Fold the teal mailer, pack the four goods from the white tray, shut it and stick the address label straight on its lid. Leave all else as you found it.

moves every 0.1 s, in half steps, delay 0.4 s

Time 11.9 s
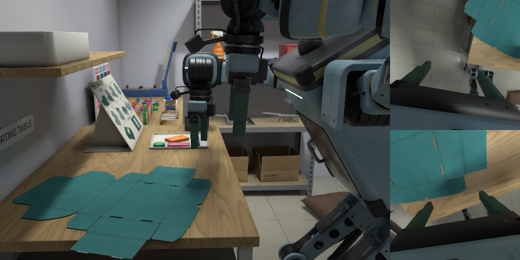C514 R502579515498600493522507597110e511533596 L521541414494600500503500600110e595496384

L464492494491528528500e518504499
L461490493490530529500e518504499
L461484493486534531500e520504498
L459478494484536535500e521506497
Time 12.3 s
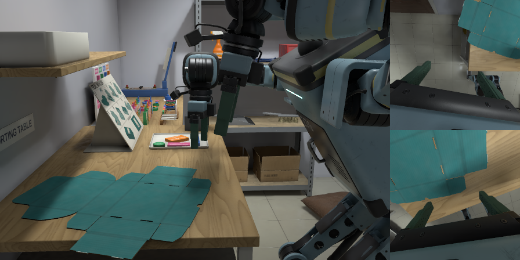C514 R502579515498600493522507597110e511533596 L515541413479598500518504598110e597496384

L457476495480538537500e521508497
L456470493477540539500e521510497
L457462495472540542500e523512496
L460458496468540544500e523514496
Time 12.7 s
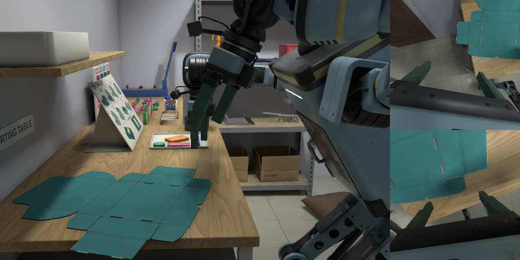C514 R502579515498600493522507597110e511533596 L507539412461592500535515592110e601497383

L462452495462540546500e522518494
L465446495457540549500e521522492
L467440496455540553500e520528490
L472434496449538556500e516534488
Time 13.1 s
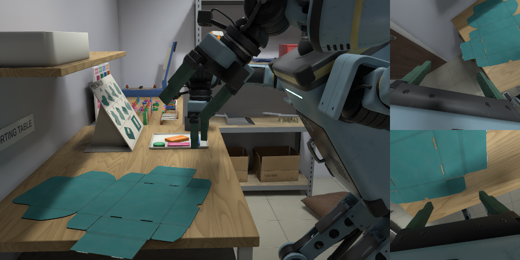C514 R502579515498600493522507597110e511533596 L497532411433574503554546571110e606499383

L475432496444534559500e510540485
L479432501442532563500e504544484
L486440504441528561500e499550482
L492448510441524558500e492552482
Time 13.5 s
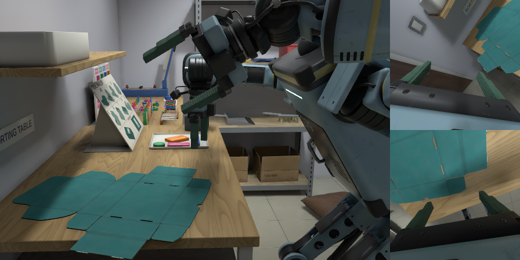C514 R502579515498600493522507597110e511533596 L489520410411545509546582534110e610504381

L495458515442520555500
L499468522444518554500
L500478531443518553500
L501490541442518551500
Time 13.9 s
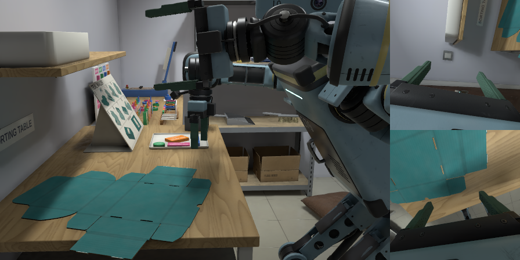C514 R502579515498600493522507597110e511533596 L484505410402507521504599486110e611513377

L504504549441518549500
L509512558441518549500e460546491
L510526564441520549500
L510536571439522550500
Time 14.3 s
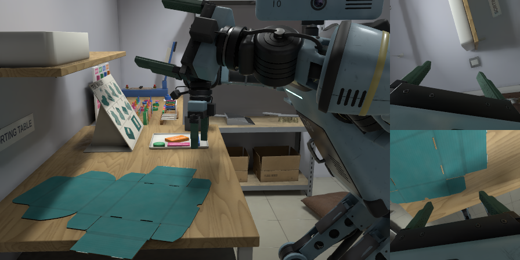C514 R502579515498600493522507597110e511533596 L484498415410480539461576448110e606524374

L511550573440522547500
L514558575439524546500e453528503
L513568573439526546500e451522504
L514576571439528543500e449518507
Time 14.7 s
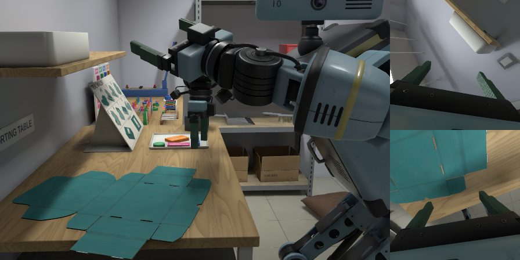C514 R502579515498600493522507597110e511533596 L486500427428471563431526433110e598534373

L514584566441530542500e451516508
L513590557441532542500e451512511
L512592548442532539500e452510512
L510594541443532536500e448502515
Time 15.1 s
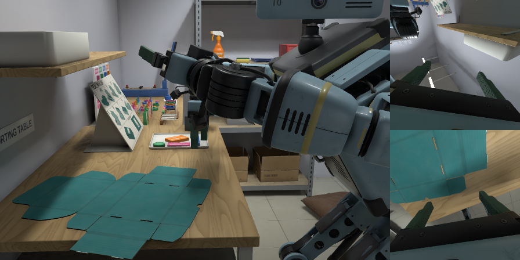C514 R502579515498600493522507597110e511533596 L489513444451483585420469448110e587540374

L507594531443534534500e451500515
L505590520444534531500e452498517
L502588508446534530500e455496518
L499584498446534527500e459496517
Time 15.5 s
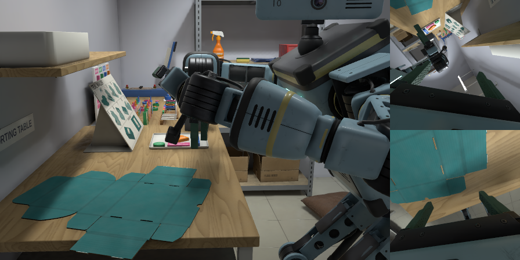C514 R502579515498600493522507597110e511533596 L492533456474511596430429490110e576543376

L497574490449532523500e457490518
L495566484452532521500e462488518
L491560477453530519500e465490519
L489550474455528515500e467488519
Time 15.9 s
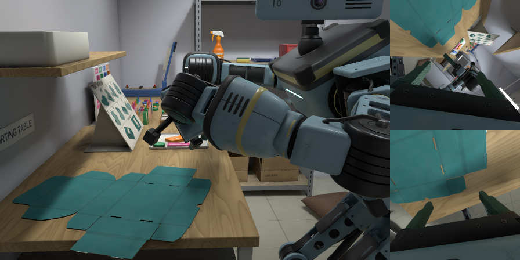C514 R502579515498600493522507597110e511533596 L493553461492547588454420538110e565543380

L490544471457528514500e469488518
L486534469461526512500e472486516
L485528467463522508500e476486514
L486520469466518509500
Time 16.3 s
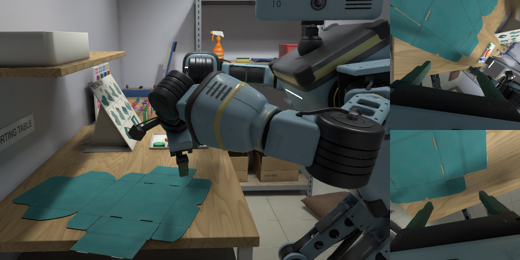C514 R502579515498600493522507597110e511533596 L492568458501575566481435574110e557541384

L487514470467516508500
L488508472471516506500
L489506474476514503500
L489504478480510502500
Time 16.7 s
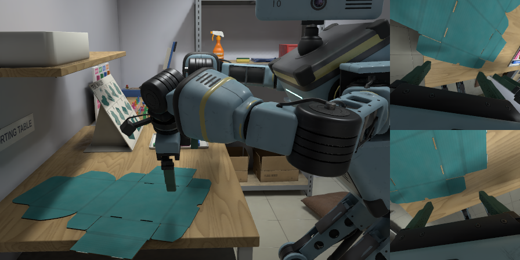C514 R502579515498600493522507597110e511533596 L489577451504592540503460592110e551538388

L492502482483508503500
L494500485486506504500
L496500489489504502500
L497500495494504501500
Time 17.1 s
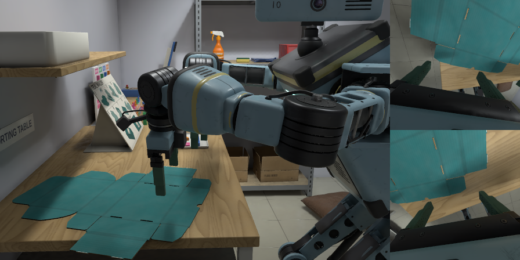C514 R502579515498600493522507597110e511533596 L486579444503598519516481597110e547536391

hold
hold
L500502500
R500502500e500500500 Le501496502
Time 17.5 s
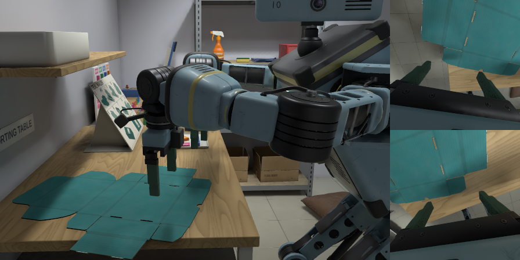C514 R502579515498600493522507597110e511533596 L485579441502600508521492597110e545535392

Re502498499 L500502500
R500502500e503492501 L500502500e501488502
Re503488501 L500504500e501486502
Re503486501 Le504482502
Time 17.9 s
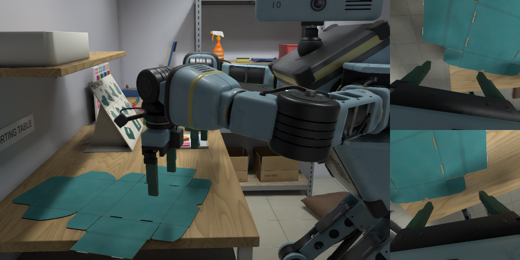C514 R502579515498600493522507597110e511533596 L485579441501600507522493597110e545535392

R500502500501500497500e505484501 Le504478502
Re507478500 L500502500e502474503
Re507478500 Le502474503
Re508480502 Le502474503
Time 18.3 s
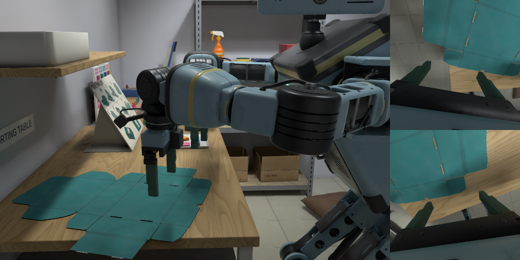C514 R502580515498600493521507597110e512532596 L485580441501600507522493597110e546532392

R500500500e508478502 L500498500e503474505
Re507480500 Le501476506
R500500500e507484500 L500500500e500480504
R500498500e505488501 Le502486503
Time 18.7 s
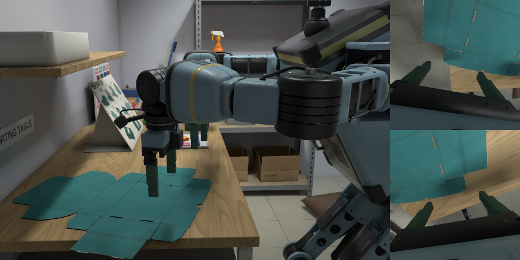C514 R502580515499600493522507597110e513527596 L485580441501600507522493597110e546527393

Re503490501 L500498500
hold
hold
hold
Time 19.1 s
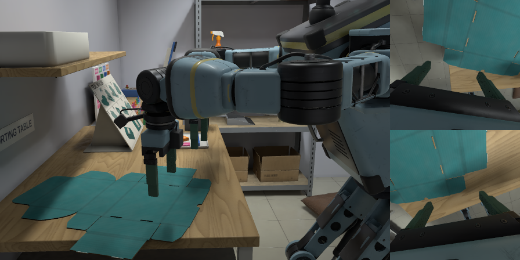C514 R502579515499600493522507597110e515523596 L485579441501600507522493597110e547521394

hold
hold
R498552501499502503470 L501552497500500500470
R497606502 L502606496
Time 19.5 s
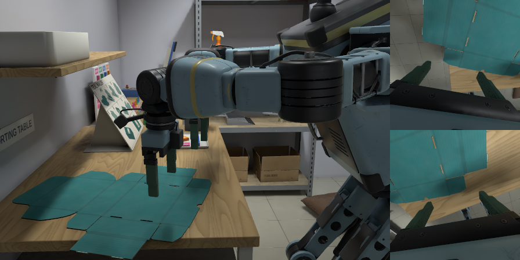C514 R502580515499600493521507597110e515522596 L485580441501600507522493597110e547521394

R495628503 L504630495499500498500
R495616503e510556494 L502616496
R501584502 L503586498
R500546500 L502552499
R500520500 L500526500
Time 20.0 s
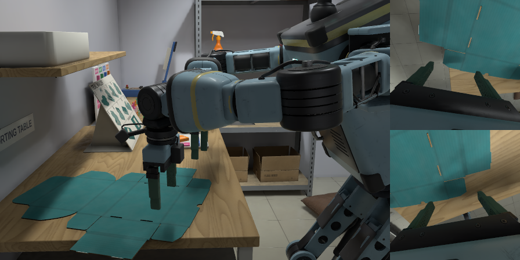C514 R502591516498600493522507597096e516529596 L485591440502600507522493597090e547525394

R500510500 L500510500
hold
hold
R498504489 L503502510
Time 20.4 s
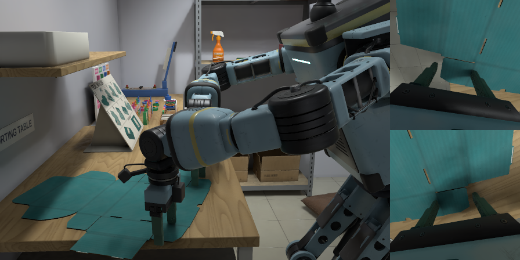C514 R502610516498600493522507597080e517538594 L485610440502600507522493597080e546533397

R496500481 L507494519
R496498477 L505494520
R496498481 L500494512
R497494488 L501494509
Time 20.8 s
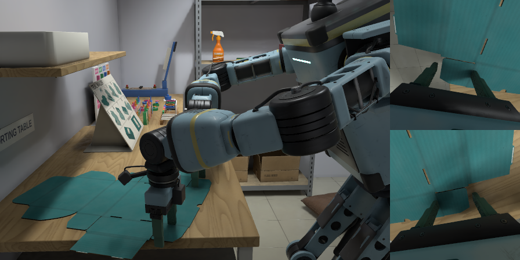C514 R502610516498600494522506597080e517538594 L485610440502600508522492597080e547534397

R498490489 L502490511
R498482489 L502484511
R500480493 L505482513
R508484505496498500500 L518488522504498500500
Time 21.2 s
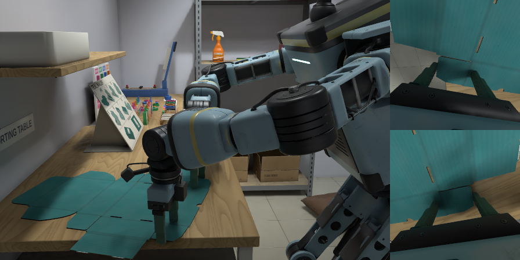C514 R501610513498600495522505597082e517538591 L486610442502600506522494597081e546534397

R517492518496494500500 L532496534504494500500e504496495
R524496528496492500500 L543500544503494498500e506496494
R528498535496492500500 L550500549503492498500e506500494
R532498539497492499500 L558500554504492500500
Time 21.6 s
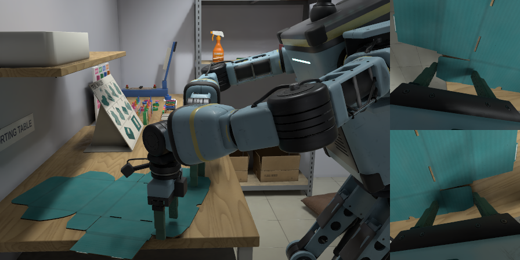C514 R501608513498600495522506597081e517537591 L486607442501600505522495598081e546532397

R534496542498490501500e509488550 L563498558504490500500
R537496546497488502500 L565498562505490497500
R538498547496488500500 L567500565505490497500
R538498547497488499500 L568500567504490500500
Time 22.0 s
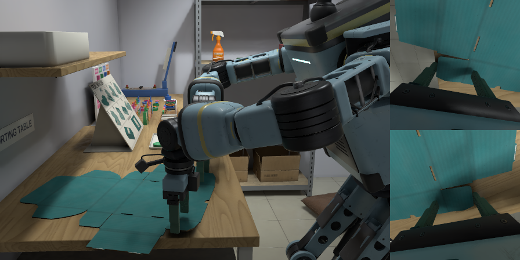C514 R505607519498600494518506598081e518537599 L493607448501600505517495598081e547532395

R537498546497488499500 L567500565504490500500
R537498543495490499500 L566500563506490499500
R536498541495490499500 L563500563506490499500
R532498539496490500500 L559500560506490499500
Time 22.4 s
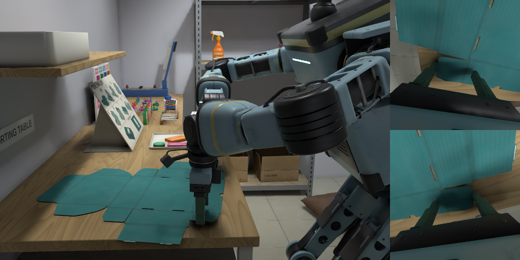C514 R514607532498600494509506599082e521535611 L508607460500600505508495600082e548533395

R531498533496490500500e521490539 L554498556506492499500e481512523
R527498526496492500500 L546498550506494499500
R520498518495494499500 L537498543506494499500
R513498506495496499500 L523500531
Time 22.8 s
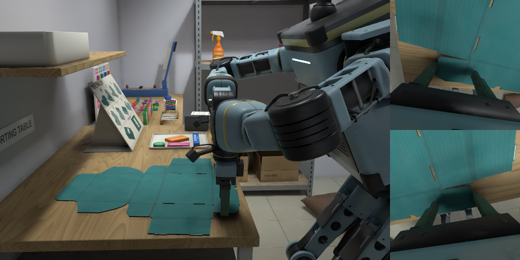C514 R520607542499600495502506600082e526534622 L520607469500600505501495600082e546536397

R506498499 L507500516
R500498504 L502498499
R497494523 L500496477
R486486562 L493488434
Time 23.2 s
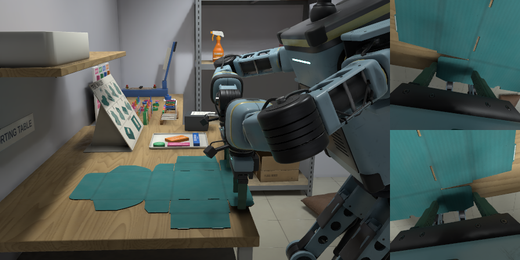C514 R527607551499600495495505600082e530533630 L531607479500600504494496600082e543539402

R468480591 L480480405
R440482582e548466553 L451482410500500500500
R411488558e518472522 L420488429
R394494533e491488493 L401494452
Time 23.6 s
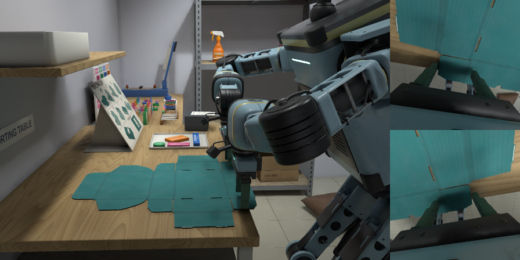C514 R527607554500600493494507600080e533532633 L532606477500600506494494600080e545538399

R397498515e475496478 L401498470
R436500506501500502500 L434498486
R475500501 L476500495
L496498500
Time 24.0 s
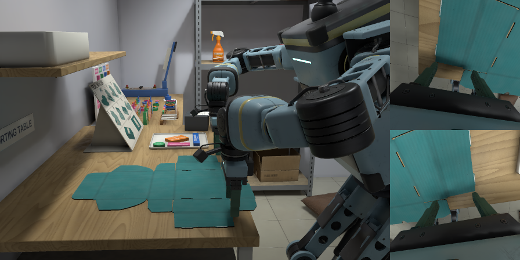C514 R515603571500600492494508600080e542526645 L522603459500600507494493600080e556531389

R500498500 L500500500
hold
hold
R499518503 L500516500
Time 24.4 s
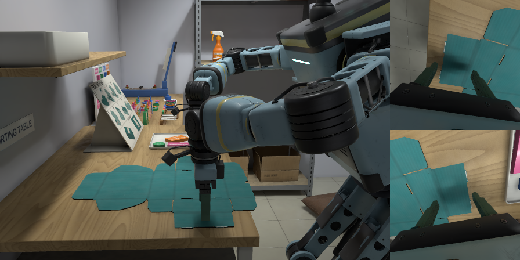C514 R500603574500600493494507600080e539525641 L507603455501600507494493600080e552531391

R499532505 L497532499
R499536505 L497536499
R498530501 L500530500
R500518500 L502520499
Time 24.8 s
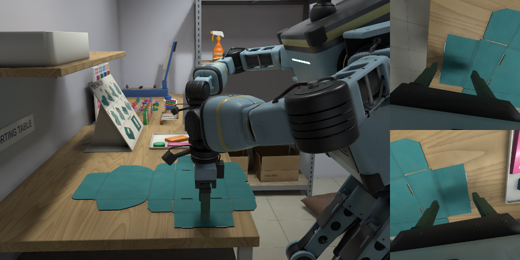C514 R500602574500600493494507600080e539525641 L507603455500600507494493600080e552531391

R501508502
L500508500
hold
hold
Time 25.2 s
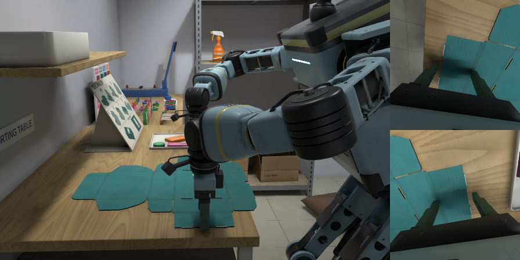C514 R499609574500600493494507600080e538529641 L507609455500600507494493600080e551534392

R503502489 L500502512
R503500477 L500500523
R502500476 L500498523
R501498486 L499498514
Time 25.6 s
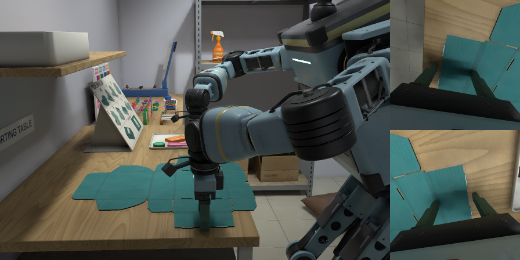C514 R499610574499600493494507600080e538529640 L507610455500600506494494600080e551534393

R501494486 L499494514
R501488486 L499488514e495490503
R501482486 L499480514
R502476485 L500476516
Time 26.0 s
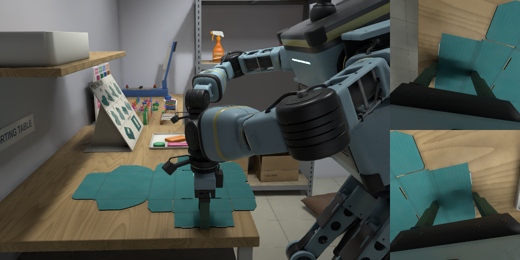C514 R499610572500600494495506600081e537529639 L507610458500600505494495600081e549535394

R503470482 L500470519
R503466477 L500466523
R504468475e492482495 L497466527
R504472475 L498470532
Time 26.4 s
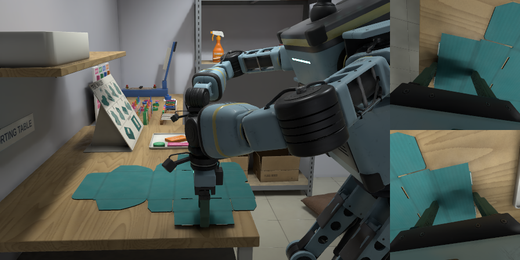C514 R499608572500600495495505600082e536528638 L507608458500600505494495600082e549533394

R502484492 L499482538
R502494511 L501494544
R503490501 L502492546
R503478477 L501482544
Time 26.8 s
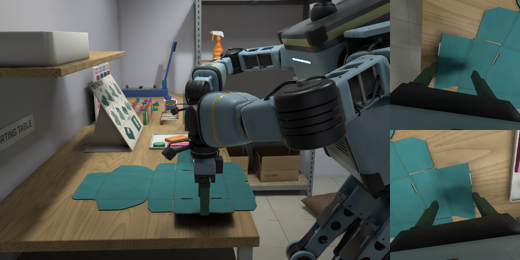C514 R500601570499600495495505600082e536525638 L507601460500600504494496600082e548530395

R504476463 L498480543
R503480461 L498486543
R503486459 L497490546
R504488463 L498492540
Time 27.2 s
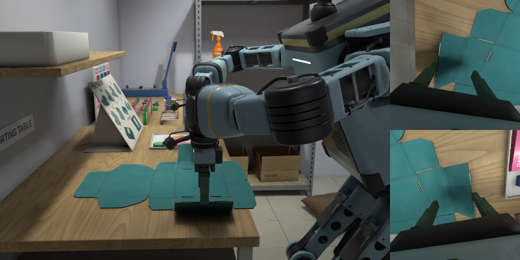C514 R500597570499600495495505600081e537523639 L507597466500600504494496600082e544530398

R501488490 L500490512
R492486514 L494486485
R453490507e492490491 L455490487e495488503
R412502485e466498455 L410502502e472494535
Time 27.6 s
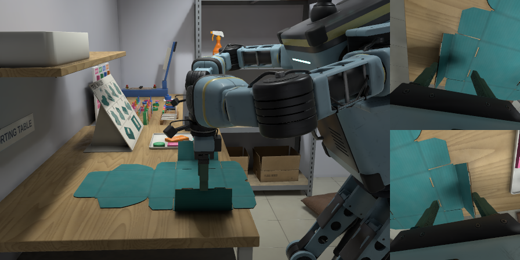C514 R500592563499600494495506600080e533522635 L506592474500600505494495600080e539529403

R394522475e458512437 L392522511e460508554
R401542475e460522433 L400542513e463518559
R435570481 L434572511
R467588487 L467590508
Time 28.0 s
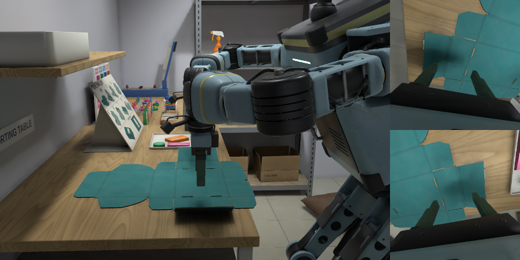C514 R496590562499600493495507600080e532521634 L502590475500600506494494600080e538527404

R490576494 L489576504
R496544498 L497542502
R500518500 L500518500
R503508501
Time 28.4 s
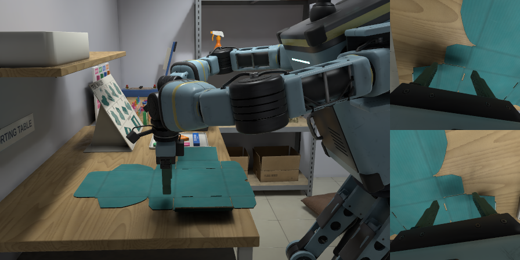C514 R476599557500600493495507600080e524525621 L482599477501600507494493600080e531531416

hold
L503506501
hold
hold
